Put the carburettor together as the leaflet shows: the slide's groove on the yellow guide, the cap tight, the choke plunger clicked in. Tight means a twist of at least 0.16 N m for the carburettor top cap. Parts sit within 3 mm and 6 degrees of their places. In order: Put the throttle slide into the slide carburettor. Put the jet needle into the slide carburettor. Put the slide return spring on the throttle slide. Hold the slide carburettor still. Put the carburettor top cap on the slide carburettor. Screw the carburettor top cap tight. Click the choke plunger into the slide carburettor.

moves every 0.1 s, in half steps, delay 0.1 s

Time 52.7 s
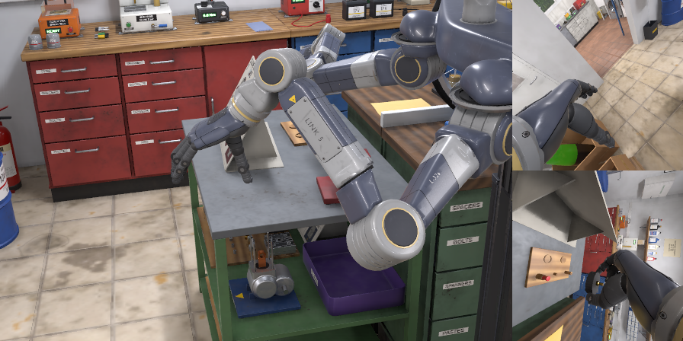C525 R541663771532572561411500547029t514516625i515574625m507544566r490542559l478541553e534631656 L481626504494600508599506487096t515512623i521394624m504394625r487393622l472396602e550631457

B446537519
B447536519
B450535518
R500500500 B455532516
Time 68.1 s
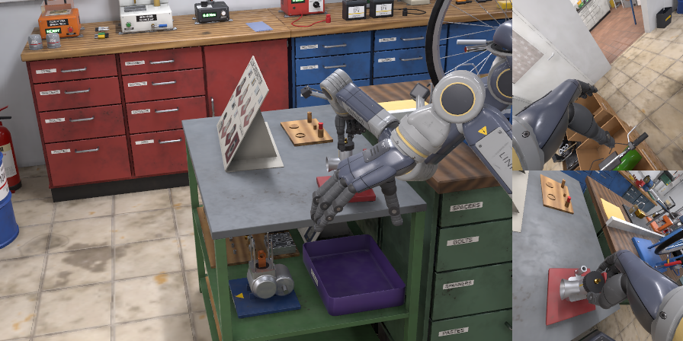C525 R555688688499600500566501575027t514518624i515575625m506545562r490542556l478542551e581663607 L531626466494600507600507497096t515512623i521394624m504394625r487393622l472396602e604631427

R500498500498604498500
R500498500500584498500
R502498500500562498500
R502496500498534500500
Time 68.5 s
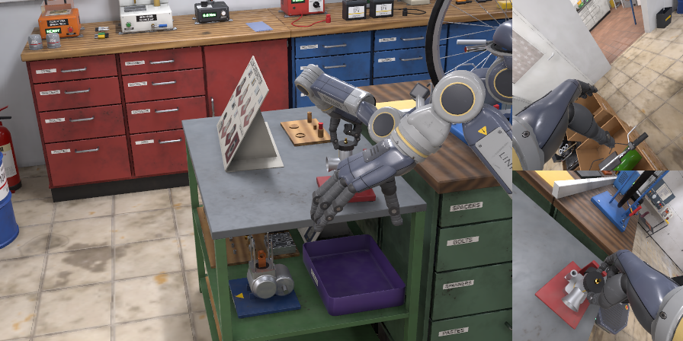C525 R554688688500600501598500521027t514518624i515575625m506545562r490543556l478542551e573647619 L531626467494600507600507497096t515512623i521394624m504394625r487393622l472396602e604631427

hold
R502498500500502500500
hold
hold
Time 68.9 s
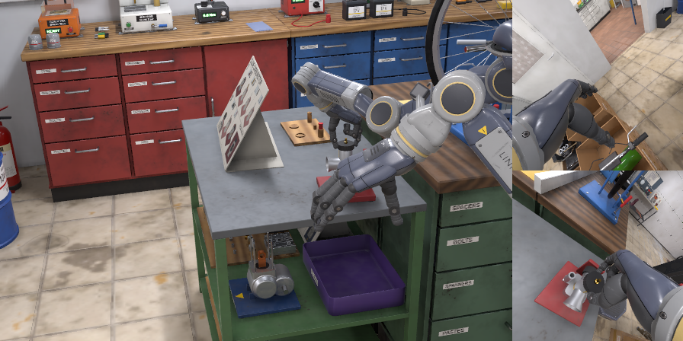C525 R554688688500600500599500515027t514518624i515575625m506545562r490543556l478542551e573645620 L531626467494600507600507497096t515512623i521394624m504394625r487393622l472396602e604631427

R502498500500498500500t503512498i501489498
R502498500500494500500t501504500i500496500
R502498500500488500500t500499500i500501500
R502498500500474500500t500498500i500502500
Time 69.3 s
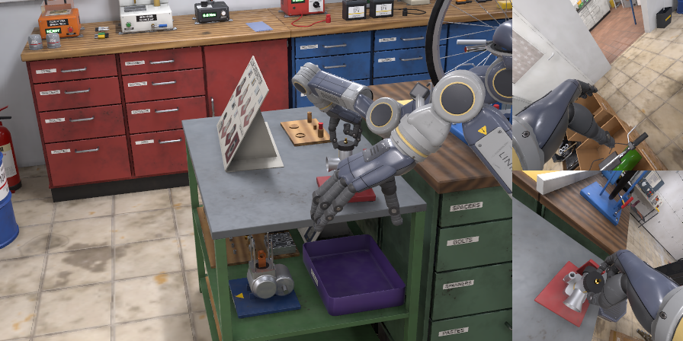C525 R554688688500600500598500520029t514517624i514576625m506545562r490543556l478542551e573646619 L531626467494600507600507497096t515512623i521394624m504394625r487393622l472396602e604631427

R502500500500442500500t500497500i501503500
R502500498498410500500t500496500i501503500
R503498497500394500500i500502500
R503498497500392500500i500502500m500499504r500499504l501498502
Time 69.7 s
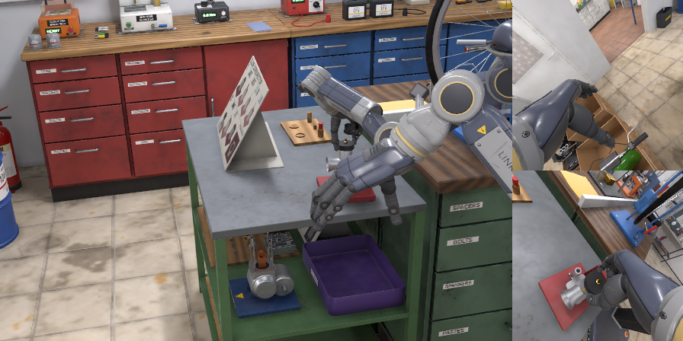C525 R554689688500600499569500572034t514513624i515579625m506545562r490543556l478542551e580662608 L531626467494600507600506497096t515512623i521394624m504394625r487393622l472396602e604631427

R502498498500392500500t501500500m500499506l500499503
R502498500500392500500t501500500r500498507l501498506
R502498500500392500500m500500506l500499503
R502500500500392502500m500500506r500500504
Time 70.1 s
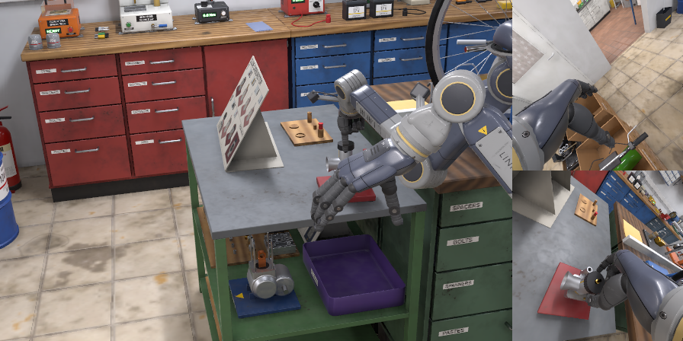C525 R554688688501600500493501600035t515513624i515580625m506544569r490541562l478540556e592673603 L531626467494600507600507497096t515512623i521394624m504394625r487393622l472396602e604631427

R502500500500392502500r500500502l500500502
R502498500500394502500m500500503r500500502
R502498500500394502500
R502500500500392502500r500500502l501500502
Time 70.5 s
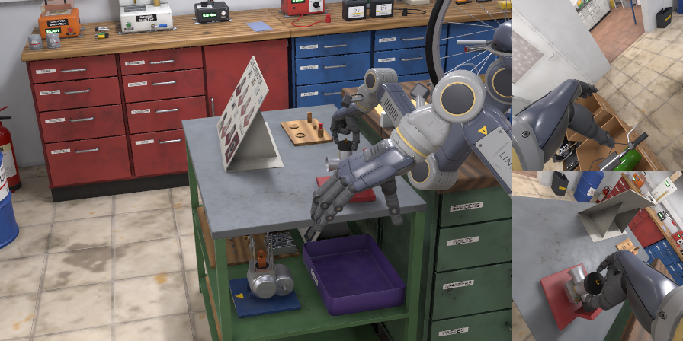C525 R554688688501600501423500563035t515512624i515580625m506544574r490541565l478540558e597674611 L531626467494600507600507497096t515512623i521394624m504394625r487393622l472396602e604631427

R502500498498390502500r500499501
R504498499498392502500
R504498501498392502500
R504498499498392500500
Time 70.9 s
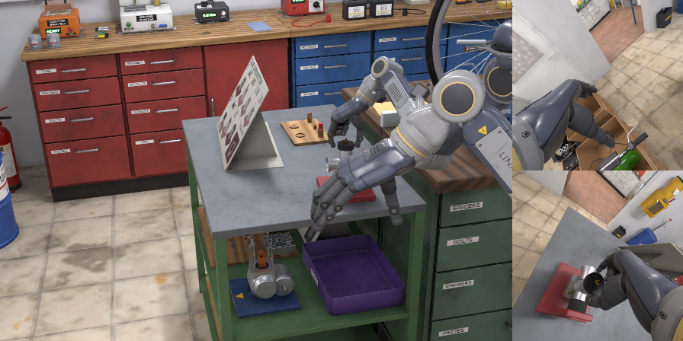C525 R554689688500600501401500486035t515512624i515580625m506544574r490540566l479540559e597665628 L531626467494600507600507497096t515512623i521394624m504394625r487393622l472396602e604631427

R504496499498394500500
R504496499498398500500
R504496499500416502500
R505496497500440502500
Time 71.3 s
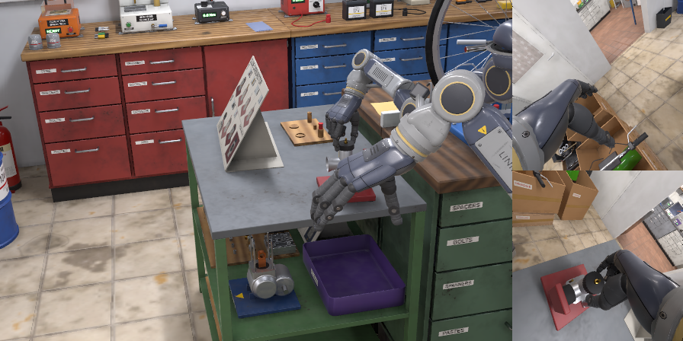C525 R554689688500600500437500422035t515512624i515580625m506544574r490540566l479540559e597648643 L531626467494600507600507497096t515512623i521394624m504394625r487393622l472396602e604631427

R505496497500468500500
R502496498500490500500
R502498498
hold
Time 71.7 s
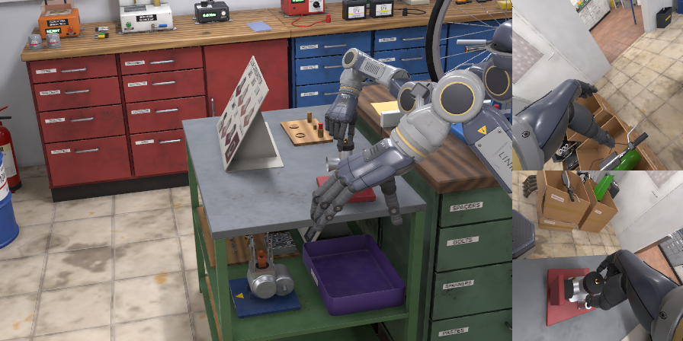C525 R554688688500600500449500414035t515512624i515580625m506544574r490540566l479540559e597643646 L531626467494600507600507497096t515512623i521394624m504394625r487393622l472396602e604631427

hold
hold
R500498498500504500500t500508500i500492500
R503498497500510500500t500502500i500498500
R503498497500520500500t501507500i501494500m500500499r500500499l500500499
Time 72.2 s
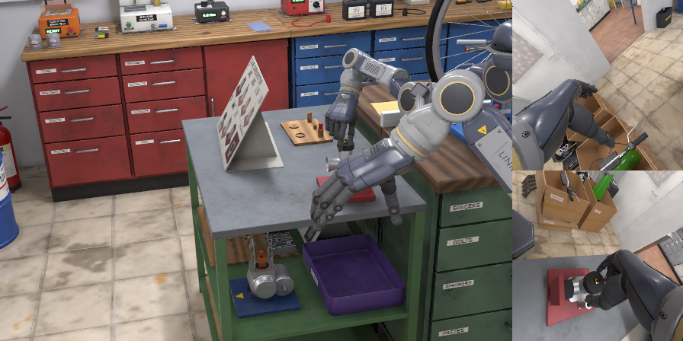C525 R554688688500600500447500415030t515515625i515577625m506544574r490540566l479540559e597644645 L531626467494600507600507497096t515512623i521394624m504394625r487393622l472396602e604631427

R502498498500532500500t501502500i501498500m499500500r500501500l500499500
R500498498502560500500t501508499i501492499m500500499r500501499l500500499
R500498498502586500500t502513498i501488498m500500497r500500497l500500497e498578436
R503500497500600500500t502515498i501487498r500500497l501501497
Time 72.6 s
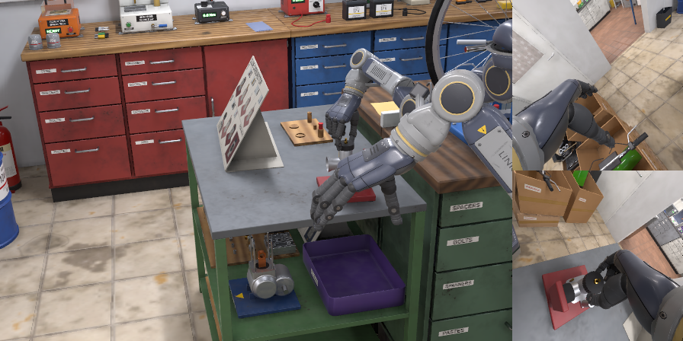C525 R554688688500600501420500439028t514516625i516575625m506544573r490541565l478539559e597657637 L531626467494600507600507497096t515512623i521394624m504394625r487393622l472396602e604631427

R503498497500606500500t503516498i501486498m500500497r500500497
R500498498500606500500m500500497r500500497l501501498
R500500498500606500500t504516497m500500497l500500498
R500500498500606500500m500500497r500500497l500500498
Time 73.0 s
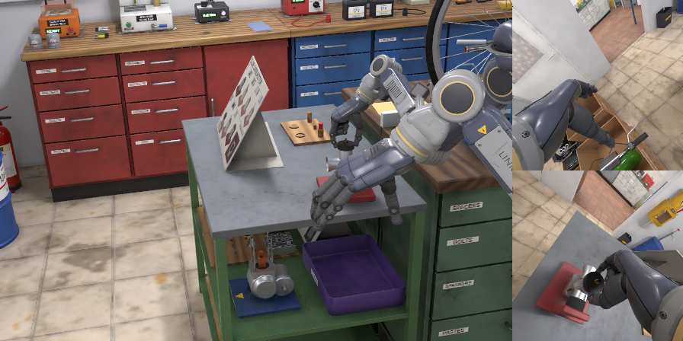C525 R554688688500600500401500515027t513517625i515574625m506544569r490540561l479540555e597671619 L531626467494600507600507497096t515512623i521394624m504394625r487393622l472396602e604631427

R500500498500606500500m500500497r500501497l500500498
R500500498500606500500
R498498498500606498500t504515498m500500497r500501497l500501498
R498498498500606498500
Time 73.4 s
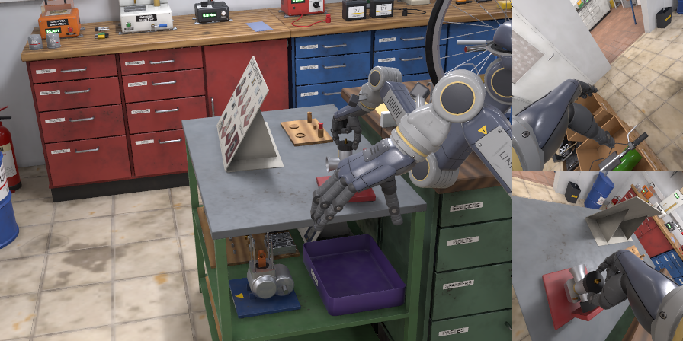C525 R554689688500600499443500582027t514518624i515575626m506544566r490541558l478540553e597675606 L531626467494600507600507497096t515512623i521394624m504394625r487393622l472396602e604631427

R498500498502606498500
R498500498500606498500m500501498r500501499l500501499
R498498500500606498500
R498500500500606498500
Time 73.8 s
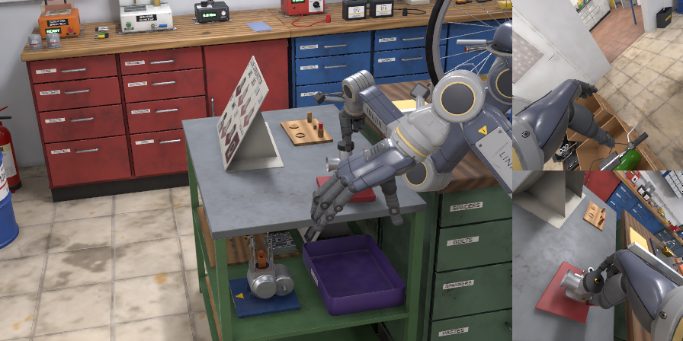C525 R555689688499600499521501598027t514518624i515575626m506544563r490542556l478542551e587670604 L531626466494600507600507497096t515512623i521394624m504394625r487393622l472396602e604631427

R498500500500606498500
R498498500498606498500
R498498500498604498500
R500498500498586498500
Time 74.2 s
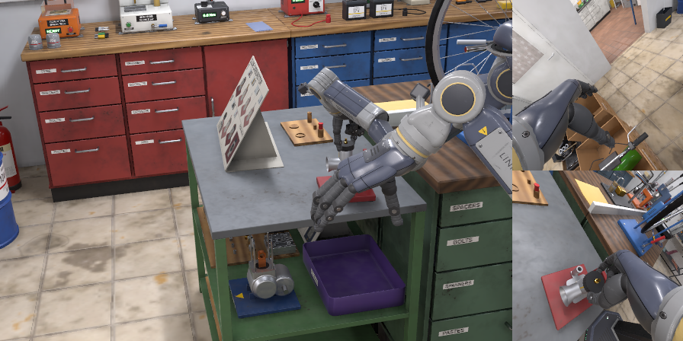C525 R554689688499600500585500552027t514518624i515575626m506545563r490542556l478542551e575654613 L531626466494600507600507497096t515512623i521394624m504394625r487393622l472396602e604631427

R500498500500562500500
R500496500500534500500
hold
hold
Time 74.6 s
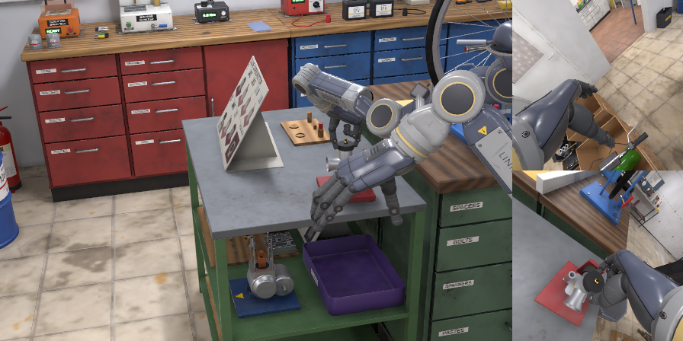C525 R554689688500600500599500515027t514518624i515575626m506545563r490542556l478542551e573645620 L531626467494600507600507497096t515512623i521394624m504394625r487393622l472396602e604631427

hold
Rt502508499i501492499
R502498500500494500500t500501500i500499500
R502498500500486500500t500499500i500501500
